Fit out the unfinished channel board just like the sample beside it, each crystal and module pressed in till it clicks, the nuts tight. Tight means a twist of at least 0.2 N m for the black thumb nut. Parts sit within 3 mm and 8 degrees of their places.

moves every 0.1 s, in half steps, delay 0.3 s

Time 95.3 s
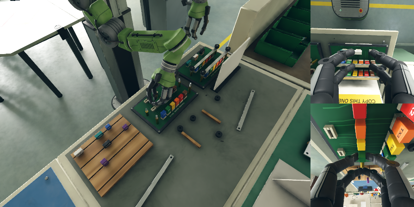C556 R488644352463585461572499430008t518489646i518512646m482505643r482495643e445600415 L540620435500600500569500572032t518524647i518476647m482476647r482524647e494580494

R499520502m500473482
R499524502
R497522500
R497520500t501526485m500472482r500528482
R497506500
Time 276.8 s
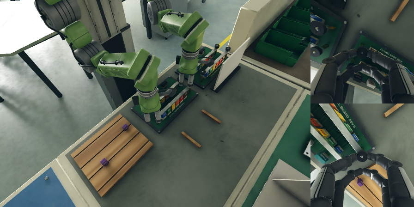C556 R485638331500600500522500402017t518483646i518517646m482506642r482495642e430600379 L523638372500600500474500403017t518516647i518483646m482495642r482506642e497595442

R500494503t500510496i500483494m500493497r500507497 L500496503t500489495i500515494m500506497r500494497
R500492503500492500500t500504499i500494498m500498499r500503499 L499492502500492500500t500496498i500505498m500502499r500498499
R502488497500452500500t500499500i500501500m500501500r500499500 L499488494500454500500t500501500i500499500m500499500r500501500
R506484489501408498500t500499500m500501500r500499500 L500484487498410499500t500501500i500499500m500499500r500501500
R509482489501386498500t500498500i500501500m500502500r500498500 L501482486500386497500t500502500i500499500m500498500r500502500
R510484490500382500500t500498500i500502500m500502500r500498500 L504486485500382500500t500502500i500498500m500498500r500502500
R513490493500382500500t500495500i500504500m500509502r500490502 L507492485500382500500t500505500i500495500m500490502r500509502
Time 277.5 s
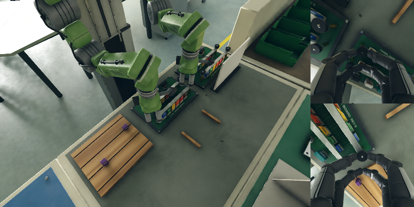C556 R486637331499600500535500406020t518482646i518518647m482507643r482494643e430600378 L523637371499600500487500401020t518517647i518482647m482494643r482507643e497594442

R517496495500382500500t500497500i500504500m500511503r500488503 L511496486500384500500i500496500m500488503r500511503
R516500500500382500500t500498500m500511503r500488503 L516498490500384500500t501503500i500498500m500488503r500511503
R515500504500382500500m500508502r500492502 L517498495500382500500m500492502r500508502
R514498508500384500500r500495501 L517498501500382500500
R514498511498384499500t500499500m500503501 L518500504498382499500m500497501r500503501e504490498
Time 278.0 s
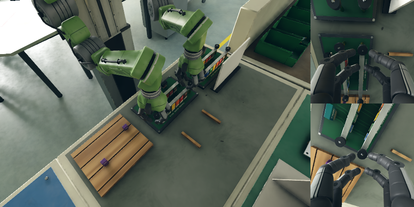C556 R489634328500600500599500483027t518478646i518521647m482514644r482486644e433594376 L525634367500600500579500439029t518522647i518478647m482486644r482514644e498588438

R512498514498382499500e500492503 L518500506498382499500e504492501
R510498516500382500500 L515498510498382499500
R505498517500382500500 L514500514500384500500
R502498517500382500500 L510498516500384500500
R498498519500382500500r500499500 L508498519500382500500
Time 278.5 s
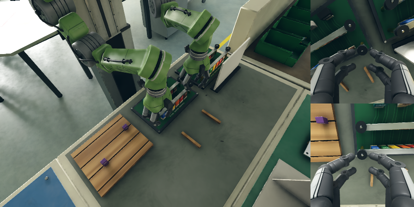C556 R493634330500600500562500578030t518477646i518523647m482522646r482478646e434591376 L529634367500600500592500540030t519523647i518477647m482478647r482522646e500583437

R495500519500382500500 L504498521500382500500
R491500518500382500500 L498498522500382500500
R488498516500384500500 L495500522500382500500
R486498512500382500500e491492505 L491500518500382500500e491490518
R484500510500382500500e495502503 L489500517500384500500e492498517
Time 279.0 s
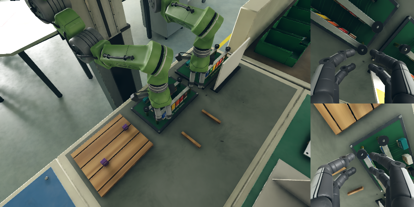C556 R494634334500600500461500592030t518477646i518523647m482523647r482477646e432587378 L532634371500600500509500600030t519523647i518477647m482477647r482522647e499579440

R482502506500382500500e493508505 L486500514500384500500e490500515
R480504502500382500500e493508505 L484504510500382500500e492504514
R481506498500382500500e496506502 L481506508500382500500e493502509
R482508496500390500500 L481508505500390500500e494502508
R490506497500430500500 L486506502500430500500e496500505
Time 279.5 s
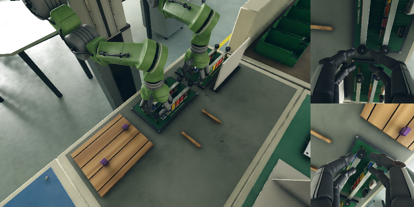C556 R490634337500600500401500511030t518477646i518523647m482523647r482477646e429586380 L530634375500600500418500557030t519523647i518477647m482477647r482522647e497576445

R494502501500472500500 L494502501500472500500
R499500502
hold
hold
R499498502
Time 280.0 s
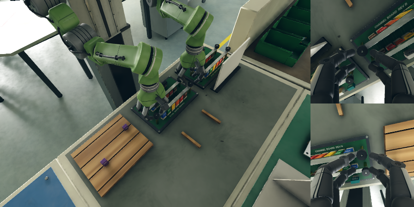C556 R487636336500600500420500441030t518477646i518523647m482523647r482477646e427586382 L527636376500600500401500486030t519523647i518477647m482477647r482522647e496577446

R496502499500476500500t500504500i500495500m500495500r500504500 L494502501500476500500t500494500i500505500m500505500r500495500
R492510494500430500500 L487510497500430500500
R491512493500422500500t500504500i500495500m500495500r500504500 L485512496500420500500t500494500i500506500m500505500r500495500
R494506495500454500500t500504500i500495500m500495500r500504500 L490506500500454500500t500499500i500506500m500505500r500495500
Rt500504500i500495500m500496500r500504500 Lt500493497i500510497m500509497r500491497
Rt500499500i500499500r500504500 L500500503t500479490i500529485m500527486r500473486
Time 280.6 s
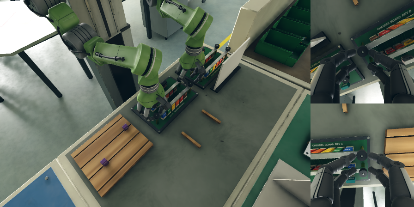C556 R486637335499600500435500424024t518480646i518520647m482520647r482479646e426585382 L526637375500600500406500465023t519519647i518480647m482480647r482520647e496576446

R502498504498526499500t500506498i500489496m500491497r500508497 L503500502500526500500t500468481i500543471m500540473r500461473
R507498511498572499500t500520491i500470485m500473486r500526487 L511500506500568500500t500467481i500543470m500534476r500466476
R510498513500604500500t501532482i500456471m500460472r500539474 L515498507498598499500i500543471m500530479r500471480
R514498511500616500500t501535479i500453466m500464472r500536473 L518498504498610499500t500467481i500545470m500531478r500469479
R517498508500618500500t500534480i500455468m500468476r500533477e507508495 L518498499500612500500e506522492
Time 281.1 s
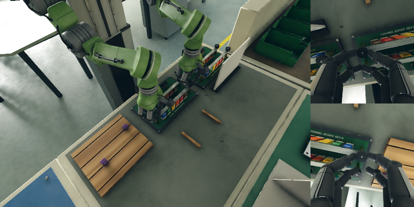C556 R486638335500600500446500416020t518481647i518517647m482514646r482485646e426585382 L525638375499600500412500452017t519516646i518484646m482495641r482505641e496575446

R518498504498618499500t500533482i500456470m500469478r500531479 L518498496500612500500i500545469
R516498500498618499500t500532482 L515498491500612500500
R515498497500618500500m500469479r500530480 L513498490500612500500i500544471m500530479r500470479
R513498493500618500500t500531483i500457471m500470479 L510496487498612499500t499468482i500543472r500471480
R511496489498618499500r500529480 L507496485498612499500
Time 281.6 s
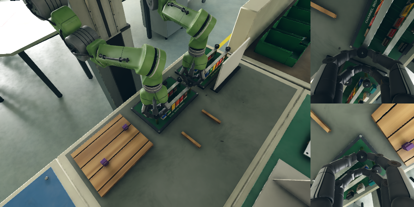C556 R490638337500600500400500501016t518483646i518516646m482504641r482494641e428588381 L529638375499600500410500544016t519516646i518484646m482495641r482504641e497580445

R508496486498618499500t500530484i500458473m500471480r500529481 L502498484500612500500t499469482m500529480
R504498485500618500500m500472480 L501498483500612500500t500469483i500542473m500529481r500472481
R502498484500618500500i500459474m500472481r500528482 L495498483500612500500
R498498483500618500500 L492496484498612499500
R492496484500618500500t501529485m500473482 L488498486500612500500
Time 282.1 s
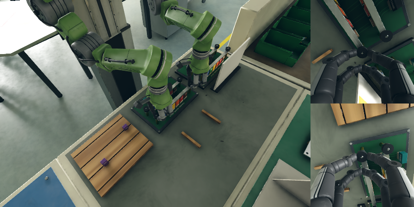C556 R494638335500600500452500588016t518483646i518516646m482504642r482494642e432593378 L532638372500600500489500599016t518516646i518484646m482495641r482504641e499583441

R490496487500618500500 L486498489500612500500t499470484i500541474m500528481r500473482
R489498489499608502500i500460475r500527483 L483496492500602500500m500527482r500474483
R488498493499590502500 L485496496500586500500t499471484i500541475
R488496496500576500500t500528485 L487498497499574502500i500540475
R487496497500570500500m500474483 L487498500499570502500t500471485i500540476m500526483r500475484
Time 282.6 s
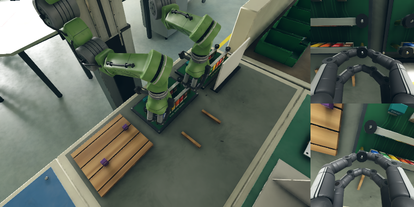C556 R494638330501600500554499584016t518483646i518516646m482504642r482494642e434596376 L531638367500600500579500562016t519515646i518483646m482495642r482504641e500586437

R487498500500570500500 L486496502500570500500
R487498500500570500500 L486498502500570500500
R486498502500570500500t501528486i500460476r500526484 L486498504500572500500
R486498504500570500500 L488496506500570500500t500472486i500539477m500525485r500476485
R486496504502570501500 L488498509500570500500t500473486i500538477
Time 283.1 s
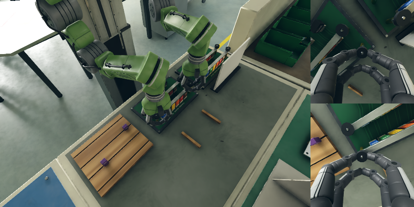C556 R491638328500600500596500528016t518483646i518516646m482504642r482494642e434599375 L527638366500600500600500496016t518516646i518483646m482495642r482505641e499588437

R488498506502570501500 L488498509500570500500m500524485
R491498505500556500500t501526487i500461476m500475484r500525485 L491498508500556500500i500537478m500523485r500477486
R493498505500528500500t501525487i500462477m500476485r500524486e500500500 L495498506500530500500t498474487i500537479m500523486r500478487e501516498
Rt501525488i500463479m500477486r500523487
R498498503t501524488m500478486r500522487
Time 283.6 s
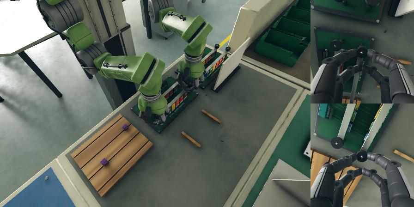C556 R488638328500600500596500471017t518484646i518516647m482504642r482494642e433600376 L525638367500600500582500443016t520516646i518483646m482495642r482505641e498590438

Ri500464479 Lt498475488i501536480m500522487
Rt501523489i500464480m500479487r500521488 Li501535480r500479488
Li501535480m500521487
L499496504t498476488i501535481
Ri500465480 Li501534481m500521488r500480488
hold
Li501534481m500520488
Li501534481
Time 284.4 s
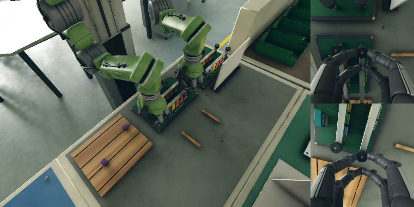C556 R488638328500600500589500454017t517483646i518516647m482504642r482494642e432601376 L524638368500600500570500429017t519516646i518483646m482495642r482505642e498592438

R498498503500504500500 L496498505500506500500i501534481
R495498503500524500500 L495498509500534500500i501534481
R492498507500540500500 L493498512500560500500i502534481
R493498505500532500500 L493498509500548500500i502534481m500521488
L495498506500522500500i502535481
Ri499465480 Li502535480m500521487
Ri499465480 Lt498474487i502535480r500479487
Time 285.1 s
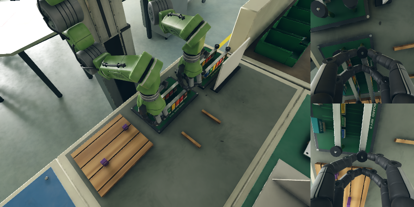C556 R487638329500600500580500440017t516483646i518517647m482504642r482494642e432601377 L523638369500600500550500413017t519516646i518483646m482495642r482505642e498593439

Rt502518493i499472487m500484492r500516492 Lt499480491i501527487m500517491r500484491
R498494503t501506498i500490497m500494498r500506498 L498494503t500493498i501510497m500506498r500494498
R498492503t500499500i500501500m500501500r500499500 L498492503t500501500i500499500m500499500r500501500
Lt499501500m500499500r500501500
R499492502t500498499i500501499m500501499r500499499 L498492503t499501499i500498499m500499499r500502499
R499482502t500498499i500501499m500502499r500498499e504486495 L498484503t499501499i500498499m500498499
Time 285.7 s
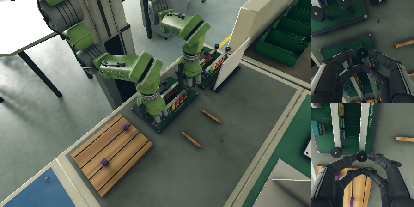C556 R487638329500600500578500438019t516483647i518517648m482505643r482493643e432601377 L523638369499600500546500411019t520518647i518483647m482494643r482506642e498593440

R498468496t500494500i500505499m500508501r500492501e502490497 L501472506t500504499i500495500m500492501r500508501e501490498
R488450470t501489501i500510500m500518503r500484503 L507460526t499511499i500489500m500483503r500517503
R480442441t502486501i500513500m500523504r500479504 L516456554t499513500i500487501m500478504r500522504
R474442423t502491500m500519503r500483503 L525458581t499509500i500490500m500482503r500518503
R474454423499500502500t501496500r500489502 L530468600r500512502
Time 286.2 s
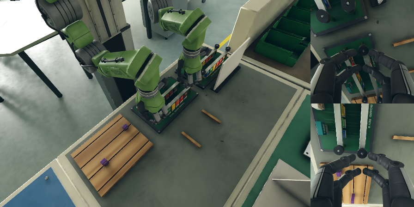C556 R487634329500600500578500437025t516479646i518520647m482508642r482490642e432599376 L523634370500600500545500411025t519521646i518480646m482491642r482509642e498592440

R480468441m500506501 L534474609m500494501
R489480463m500503500r500497500 L536476610i500499500
R495490483 L533480600
L526484587
R499498502 L517488562
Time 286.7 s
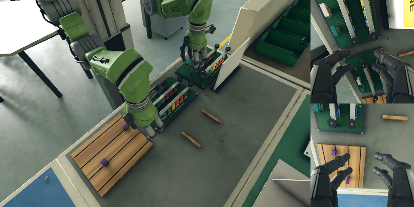C556 R481622311500600501578501437050t518467647i518533647m482532647r482468647e437587368 L531624393500600499545499411050t518533646i518467646m482468647r482532646e493589453

L510492539
L505496519
hold
hold
hold
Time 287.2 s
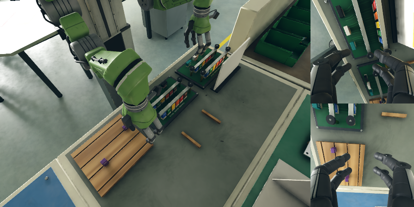C556 R481621309500600500578500437050t518467647i518533647m482533647r482467646e437586366 L536621409499600499545500411050t518533646i518467646m482467647r482532647e487586461

hold
hold
hold
hold
hold
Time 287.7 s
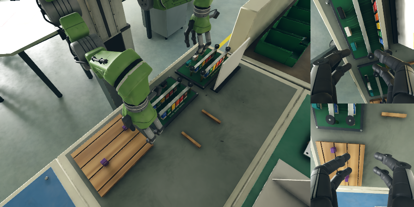C556 R481621309500600500578500437050t518467647i518533647m482533647r482467646e437586366 L536621409500600500545500411050t518533646i518467646m482467647r482532647e486586461

hold
hold
hold
hold
hold
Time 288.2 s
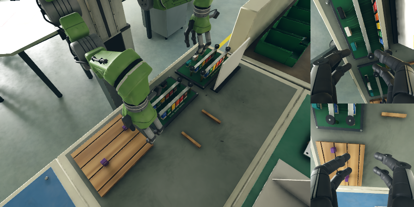C556 R481621309500600500578500437050t518467647i518533647m482533647r482467646e437586366 L536621409500600500545500411050t518533646i518467646m482467647r482532647e486586461

done
